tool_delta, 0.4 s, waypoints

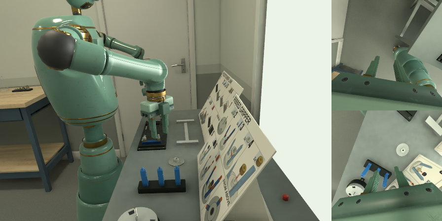R -47 337 734, 0 100 0, 73 0 69, 42. L -196 336 1567, 0 100 0, 17 0 -98, 40. Base. Camera 508, -3 33 94, 100 8 0

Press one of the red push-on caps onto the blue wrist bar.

R500500500500500500500 L500501500500500500500 B518502393
